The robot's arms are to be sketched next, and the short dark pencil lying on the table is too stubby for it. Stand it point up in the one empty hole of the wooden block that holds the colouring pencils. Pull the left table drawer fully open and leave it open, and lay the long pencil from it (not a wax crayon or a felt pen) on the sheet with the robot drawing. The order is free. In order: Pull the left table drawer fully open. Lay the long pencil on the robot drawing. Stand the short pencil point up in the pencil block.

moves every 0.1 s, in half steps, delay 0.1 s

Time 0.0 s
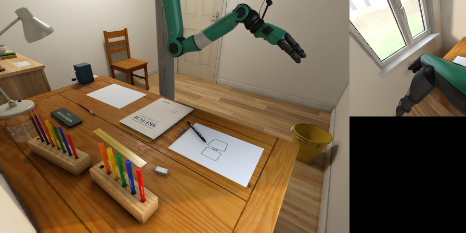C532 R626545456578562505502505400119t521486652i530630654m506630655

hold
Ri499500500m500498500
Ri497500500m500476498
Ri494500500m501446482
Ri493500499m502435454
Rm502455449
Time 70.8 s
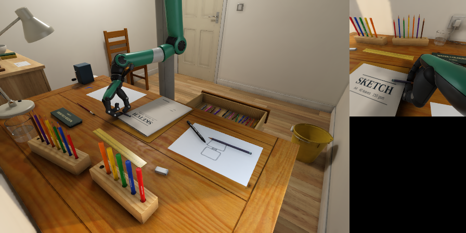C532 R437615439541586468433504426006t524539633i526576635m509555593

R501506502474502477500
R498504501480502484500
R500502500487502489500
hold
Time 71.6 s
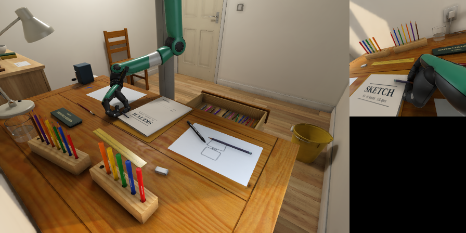C532 R437616438555567450432500426006t524539633i526576635m509555593

Rt500505500i500495500
hold
Rt500505500i500495500
Rt501503500i501495500
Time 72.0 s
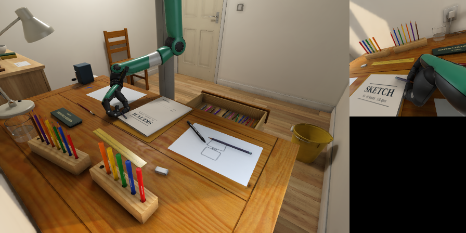C532 R437616438555567450432500426000t524544633i527572635m509555593

Rt500499500i500499500
Rt501502498i501498498m500500499
Rt501506496i501495496m500499496
Rt501509495i501493496
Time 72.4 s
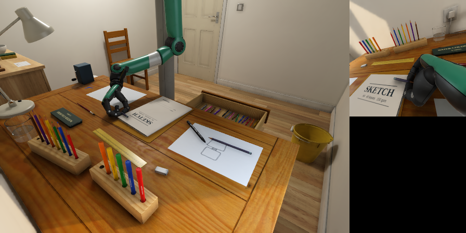C532 R437616438555567450432500426000t524545633i528569634m509554591

Rm500500496
Ri501493497m500500496
Rm500500496
Rm500500496
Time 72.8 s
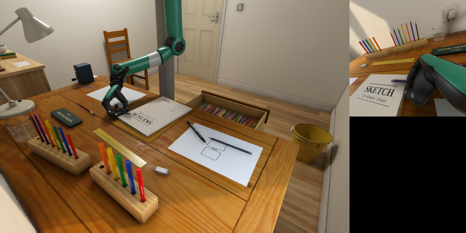C532 R437616438555567450432500426000t524546631i528568634m509554586

Rt501507497m500500496
R500496500
R498492501501500502500m500500496
R496488502506500508500
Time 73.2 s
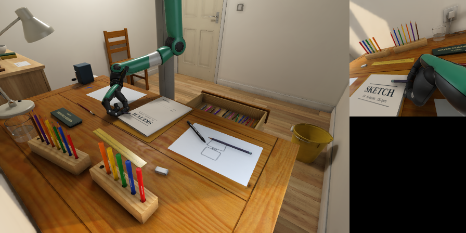C532 R437615438554567450432500426000t524546632i528568634m509554581

R494482506515500515500
R490480510520500521500i501493497m500502499
R487482514526500527500
R486484512528500531500
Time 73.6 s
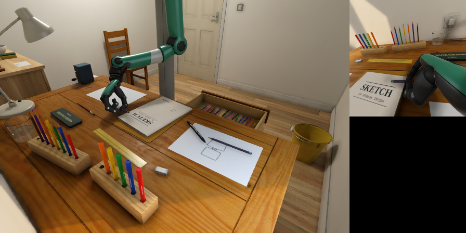C532 R435612440545579459432500427000t524546632i528568634m509555579

R486484512528500531500
R489484513528498531500
R488484511529498532500
R488486511529500532500t502508497i501492496
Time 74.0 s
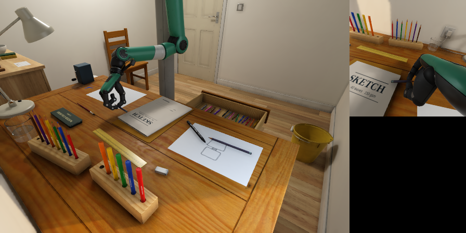C532 R431609444524595478433500426000t524546632i528568634m509556579

R488486511528500531500
R490490507528500531500
R495496503528500531500
R503502496525500525500
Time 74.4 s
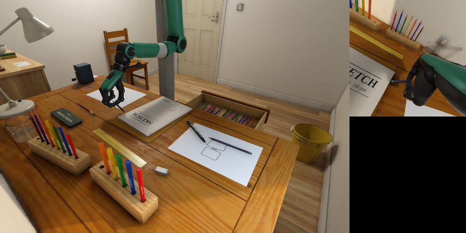C532 R428607447500600499432500426000t524547632i528568634m509556579

R510504490517500518500
R517500484507500510500
R519496485500500500500
R517494484494498492500
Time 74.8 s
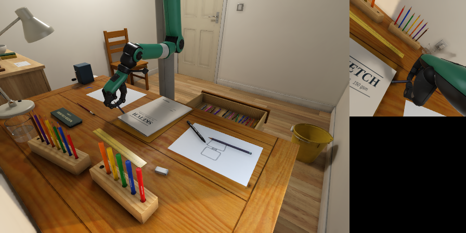C532 R430607445489599509432499427000t524547632i527568634m509556579

R515494485491498487500
R515494485488500486500t503506497i501494497
R514496488489500488500t503505498i501495498
R513498491489500488500t503504499i501497499
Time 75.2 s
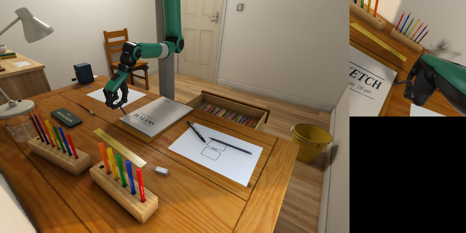C532 R433606441497600502433500426000t523546632i528568634m509556579

R512498489490500490500
R510500490491500491500i501496498
R509502491494500492500
R506502494495500496500t501506498i500495498
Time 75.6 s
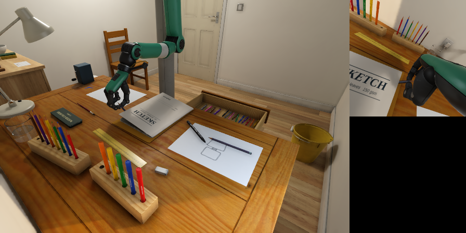C532 R436606439505600495433500426000t524546633i528569635m509556579

R502502499
R501504502499500498500i501494497
R500502500
hold
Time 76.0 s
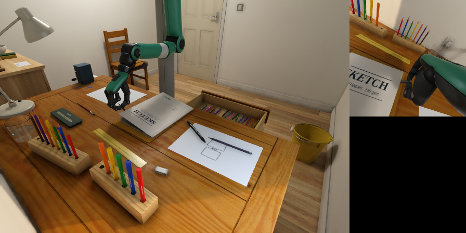C532 R437606438507600494433500426000t524546633i528568635m509556579

hold
R496498502t502507497
R494498506i501493496
R490500510
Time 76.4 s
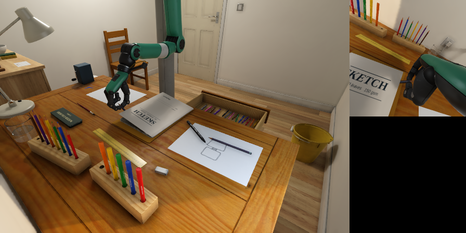C532 R436606439507600494433500426000t524546633i528568635m509556579

R485500515
R483498516
R483498516501500502500
R483496516506500506500
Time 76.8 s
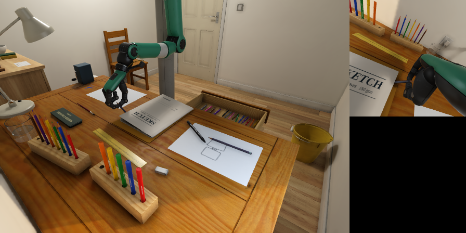C532 R433606442506600494433500426000t524546633i527568635m509556579

R484494513511500512500t502508496i501492496
R489490508519500519500
R491488505526500527500
R494488501528500531500
